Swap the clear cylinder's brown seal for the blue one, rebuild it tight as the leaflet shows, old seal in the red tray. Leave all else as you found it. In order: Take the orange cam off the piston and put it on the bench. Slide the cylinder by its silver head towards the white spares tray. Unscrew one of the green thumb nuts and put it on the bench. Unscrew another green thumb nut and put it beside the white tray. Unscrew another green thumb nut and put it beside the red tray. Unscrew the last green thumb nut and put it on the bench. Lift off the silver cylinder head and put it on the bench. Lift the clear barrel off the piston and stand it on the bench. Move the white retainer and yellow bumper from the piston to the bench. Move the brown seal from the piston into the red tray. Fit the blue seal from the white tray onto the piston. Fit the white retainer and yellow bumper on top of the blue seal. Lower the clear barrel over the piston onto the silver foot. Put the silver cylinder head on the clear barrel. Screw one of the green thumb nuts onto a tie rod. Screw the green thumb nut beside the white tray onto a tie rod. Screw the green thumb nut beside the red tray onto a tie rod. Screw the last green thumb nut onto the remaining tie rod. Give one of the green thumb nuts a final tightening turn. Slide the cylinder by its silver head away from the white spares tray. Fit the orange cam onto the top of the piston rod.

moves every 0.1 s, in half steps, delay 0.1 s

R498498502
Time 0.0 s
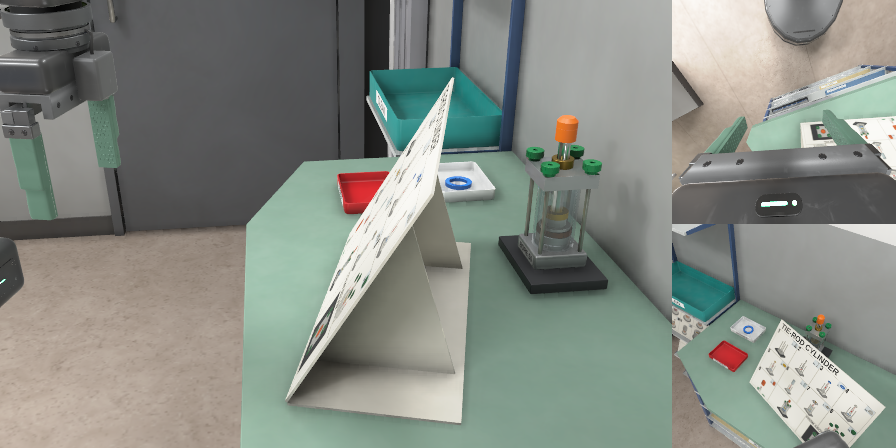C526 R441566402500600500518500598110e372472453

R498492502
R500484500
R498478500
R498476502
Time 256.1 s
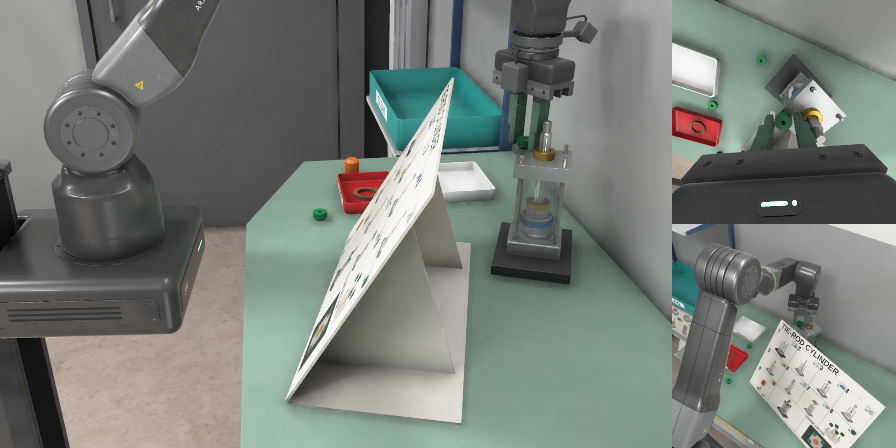C526 R568593500500600500551500414028e485493500

R498498502500400500500
R498498500500382500500
R498500500500380500500
R496500500500380500500
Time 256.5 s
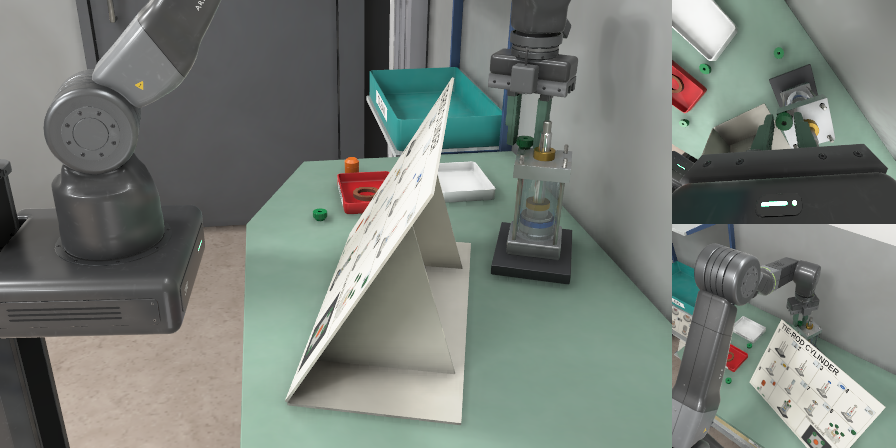C526 R568593500500600500590500457028e485493500

R496498500500380500500
R498496500500380500500
R498498500500382500500
R498500500500382500500
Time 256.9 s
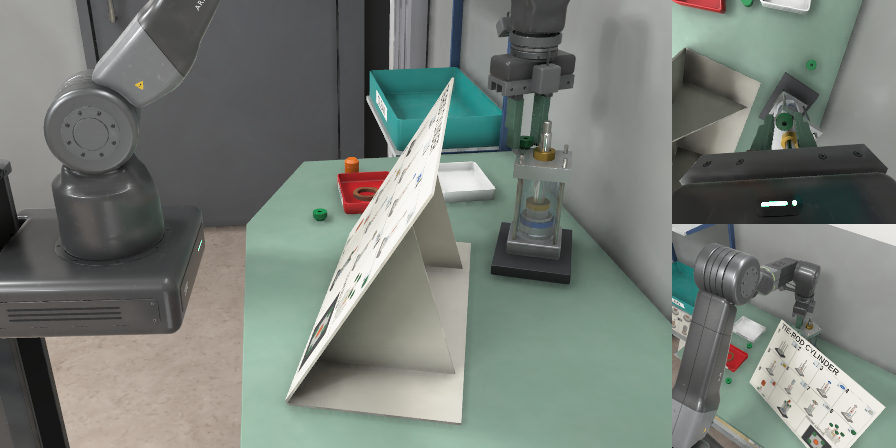C526 R568593501500600500590500544028e485493500

R498498498500380500500
R498498498500380500500
R498498500500380500500
R498500500500380500500
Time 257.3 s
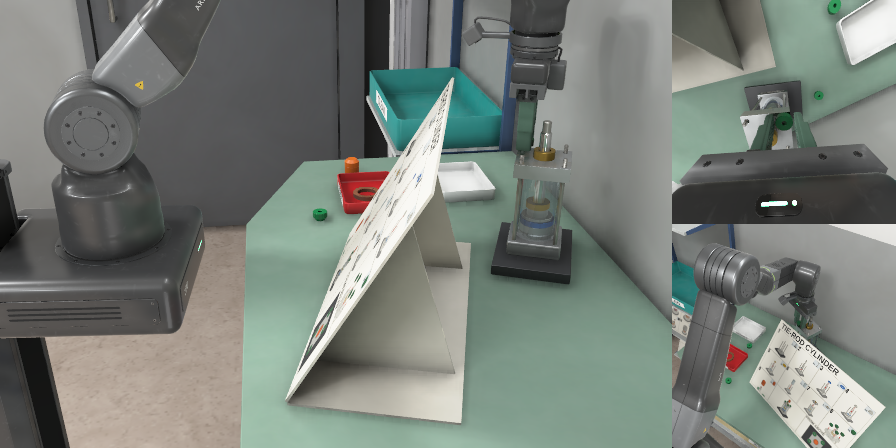C526 R568593500500600500522500598028e485493500

R498498500500382500500
R498498500500382500500
R498498500500380500500
R498500500500380500500
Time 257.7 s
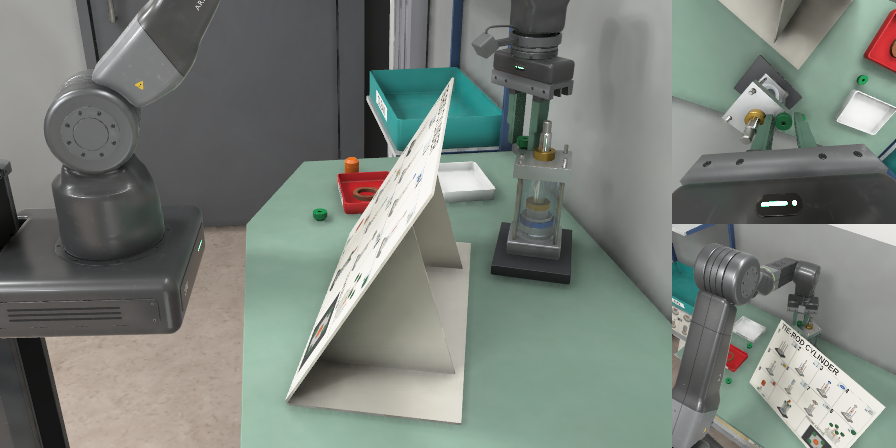C526 R568593501500600500438500578028e485493500

R498498500500380500500
R498498498500380500500
R498498498500382500500
R498498500500382498500
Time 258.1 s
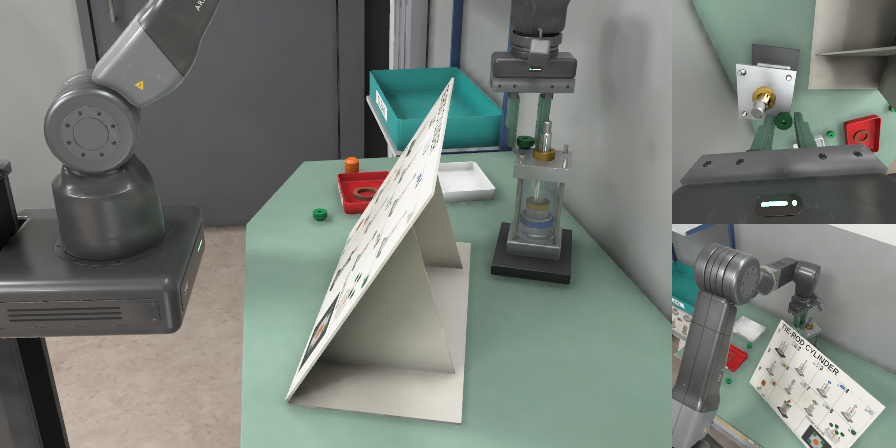C526 R568593500500600500400500499028e485493500

R498498500500380498500
R498498500500380500500
R498500500500386500472
R498500500500406500500
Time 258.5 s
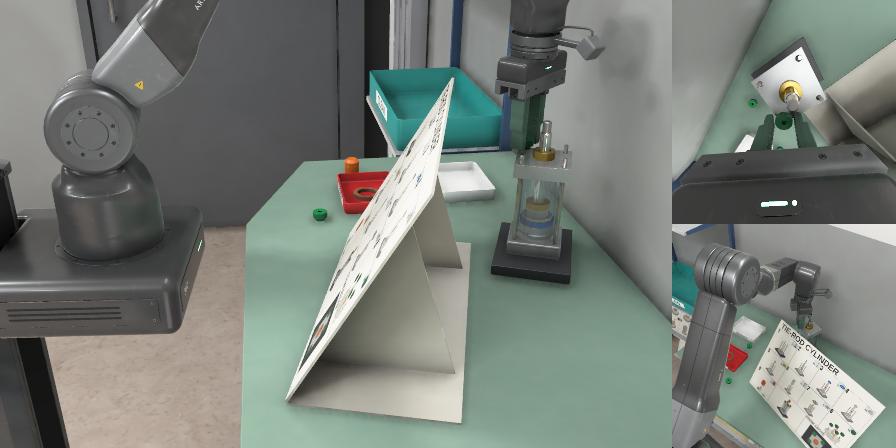C526 R568593500500600500438500422028e485493500

R498498500500440500500
R498498500500514500500
R498498500500582500500
R498498500500614498500
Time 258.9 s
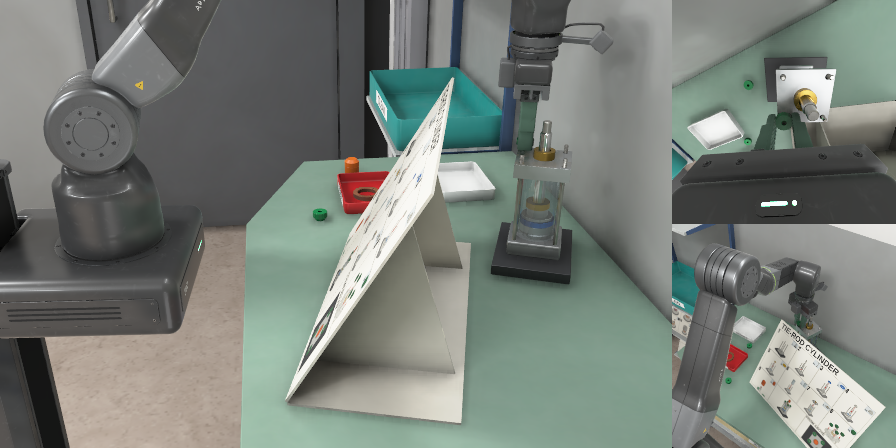C526 R568593500500600500470500405021e485493500

R498498500500620498500
R498498500500620500500
R498498500500620500500
R498498500500620500500
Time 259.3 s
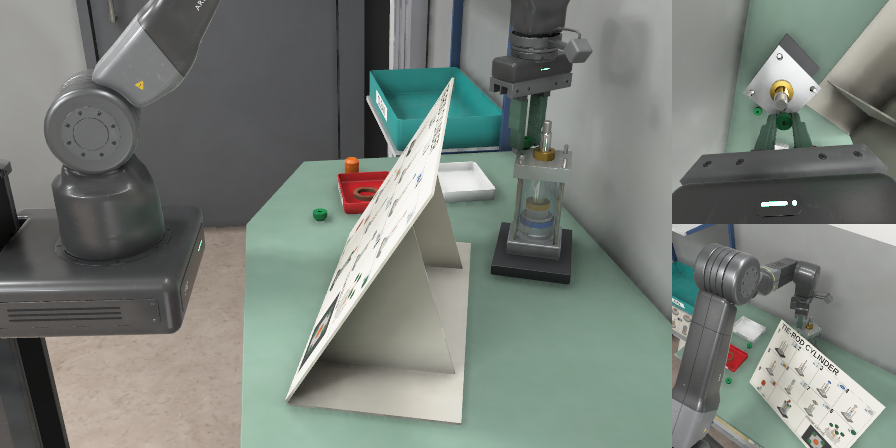C526 R568593500500600500408500461021e485493500

R498498500500620500500
R498498500500618500500
R498498500500618500500
R498498500500620500500
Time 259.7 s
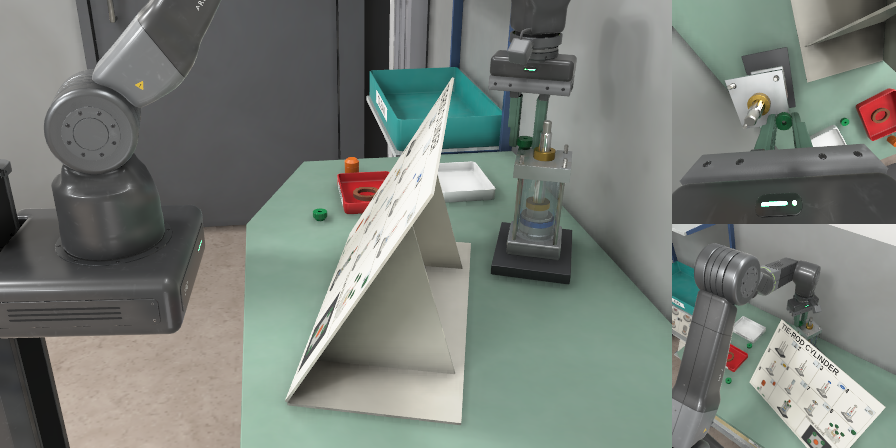C526 R568593500500600500412500548021e485493500

R496498500500620500500
R496498500500620500500
R496498500500620500500
R496498500500620500500
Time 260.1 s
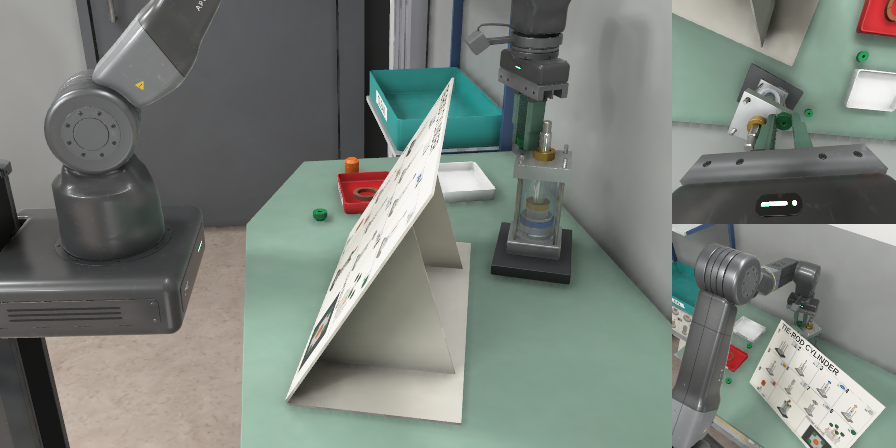C526 R568593500500600500483500599021e485493500

R496498500500618500500
R496498500500618500500
R496498500500620500500
R496498500500620500500
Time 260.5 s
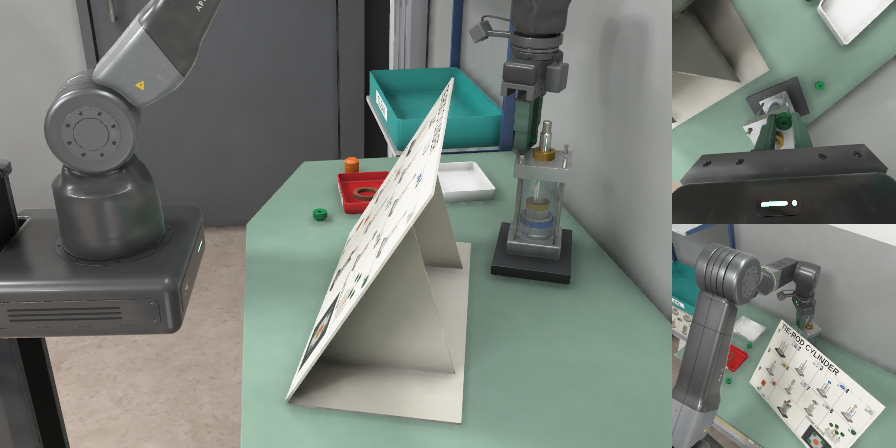C526 R568593500500600500566500575021e485493500

R498498502500620500500
R498498502500620500500
R498498502500620500500
R498498502500620500500
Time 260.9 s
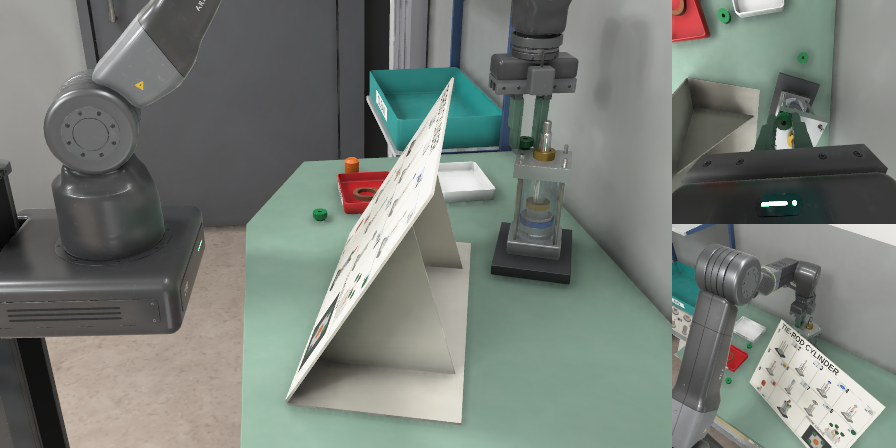C526 R568593500500600500600500495021e485494500

R498498500500614500510
R498498500500594500507
R498498500500560500500
R498498500500486500500
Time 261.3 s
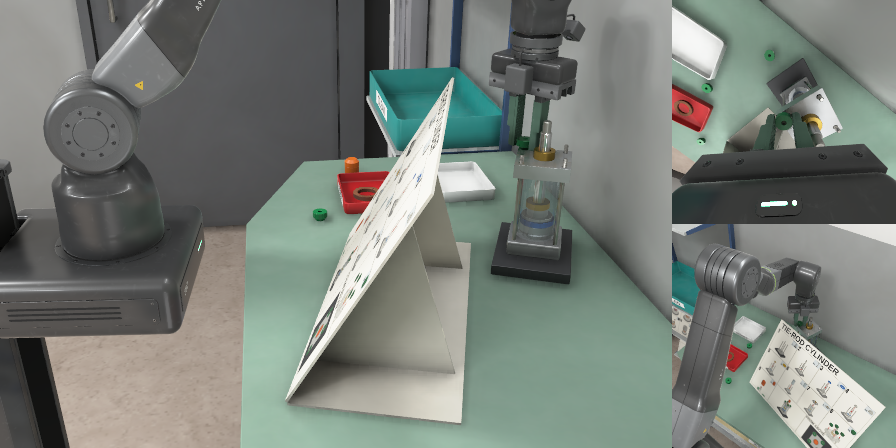C526 R568593500500600500565500424031e485493500

R498498500500418500500
R498498500500386500500
R498500500500380500500
R498500500500380500500
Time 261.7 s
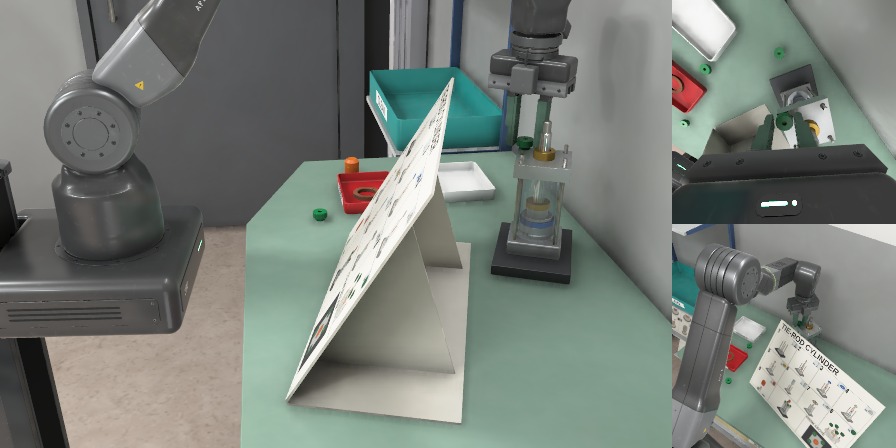C526 R568593501499600500590501457028e485493500

R498498500500380500500
R498498498500380500500
R498498498500382500500
R496498500500382500500
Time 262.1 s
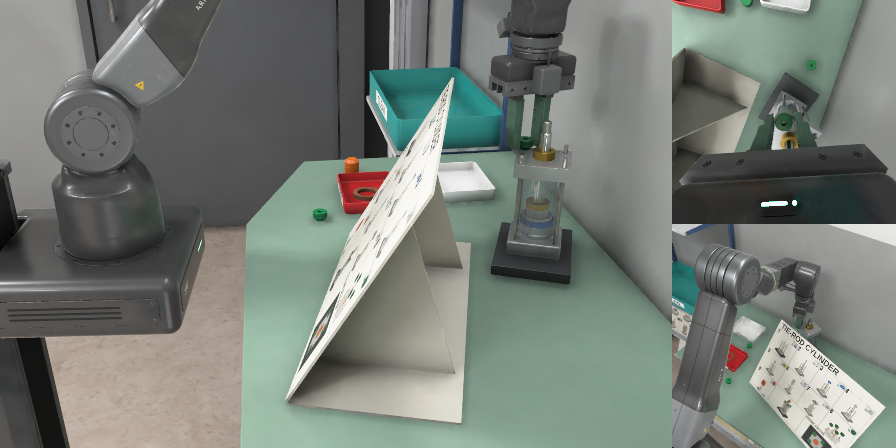C526 R568593501500600500590501544028e485494500

R498498500500380500500
R498498500500380500500
R498498500500380500500
R498498500500380500500
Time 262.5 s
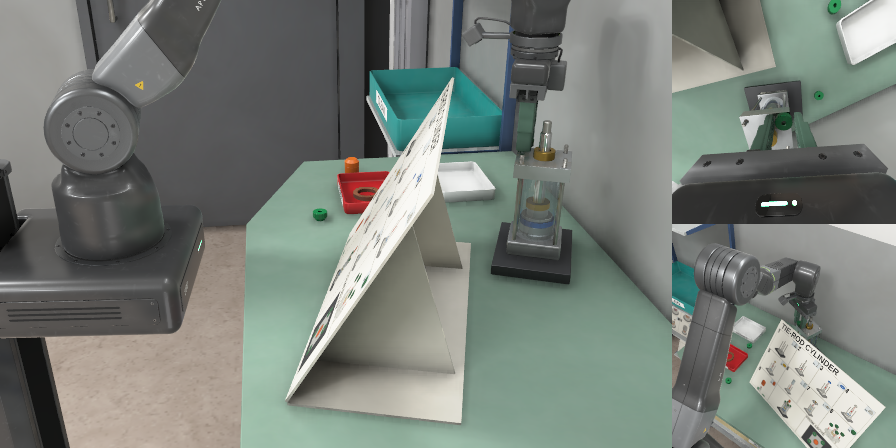C526 R568593500500600499522501598028e485493500

R498498500500382500500
R498500500500382500500
R498500498500380500500
R498498498500380500500
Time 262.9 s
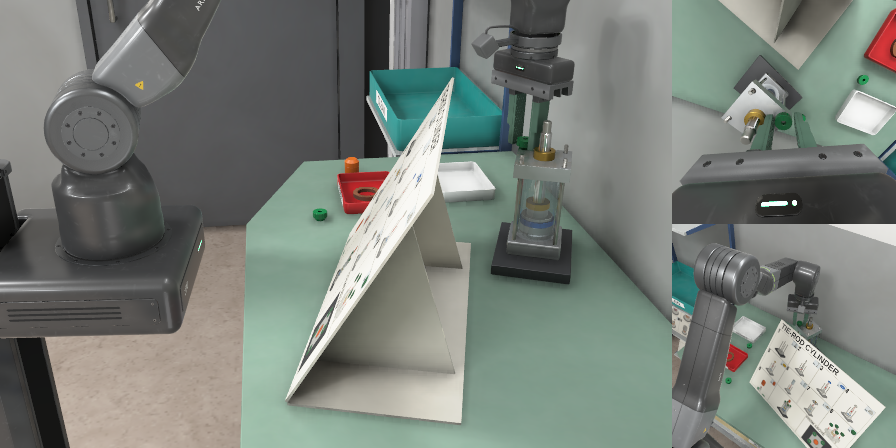C526 R568593501500600500438500578028e485493500

R498498500500380500500
R498498500500380500500
R498498500500382500500
R498498500500382500500
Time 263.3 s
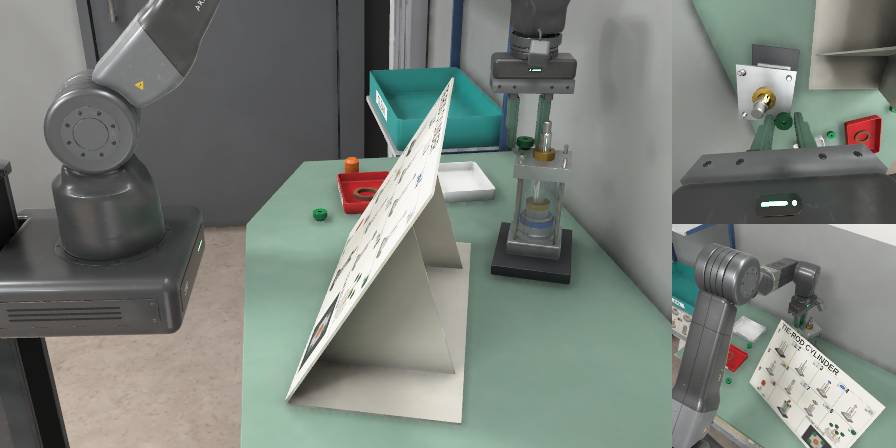C526 R568593501500600500400500499028e485493500

R498498500500380500500
R498498500500380500500
R498498500500384500472
R498500500500406500500
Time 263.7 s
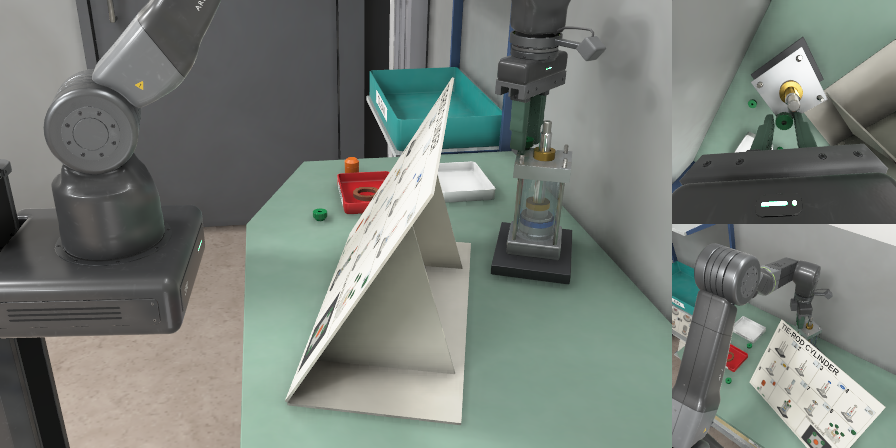C526 R568593501500600500438500422028e485493500

R498500500502434500500
R498498500502464500500
hold
hold
